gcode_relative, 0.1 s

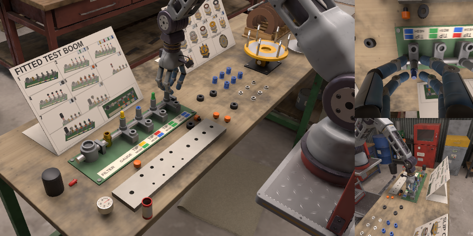R 831 -89 908, 0 1 -100, 1 100 1, 23, tips 18 -20 146, 18 19 146, -18 18 146, -18 -18 145. Base. Camera 162 734 1576, 48 -63 -61, -78 -63 3

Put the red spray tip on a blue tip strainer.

G91 G1 X0.0 Y0.0 Z9.0 A0.0 B0.0 C0.0 S23.1
